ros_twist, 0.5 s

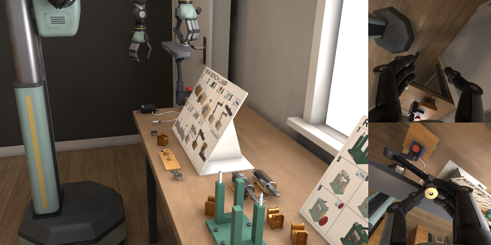R 562 -260 362, 0 0 -100, 61 -79 0, 23, tips 0 -18 144, 23 15 145, 0 23 147, -23 15 145. L 432 231 209, 0 1 -100, 86 51 0, 61, tips 0 40 145, 23 -38 146, 0 -38 146, -23 -38 146. Base. Camera 199 -1752 557, 22 91 -35, 97 -23 0

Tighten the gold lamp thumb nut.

right_twist: {linear: {x: 0.003, y: 0.000, z: 0.000}, angular: {x: 0.00, y: 0.00, z: -2.10}}
right_gripper: {position: 0.007}
right_thumb: {thumb_x: 0.000, thumb_y: 0.002, thumb_z: 0.000}
right_index: {index_x: 0.000, index_y: -0.002, index_z: 0.000}
right_middle: {middle_x: 0.000, middle_y: -0.001, middle_z: -0.002}
right_ring: {ring_x: 0.000, ring_y: -0.003, ring_z: 0.000}
left_twist: {linear: {x: 0.000, y: 0.000, z: 0.000}, angular: {x: 0.00, y: 0.00, z: 0.00}}
left_gripper: {position: 0.062}
left_thumb: {thumb_x: 0.000, thumb_y: 0.000, thumb_z: 0.000}
left_index: {index_x: 0.000, index_y: 0.000, index_z: 0.000}
left_middle: {middle_x: 0.000, middle_y: 0.000, middle_z: 0.000}
left_ring: {ring_x: 0.000, ring_y: 0.000, ring_z: 0.000}
cmd_vel: {linear: {x: 0.000, y: 0.000}, angular: {z: 0.000}}
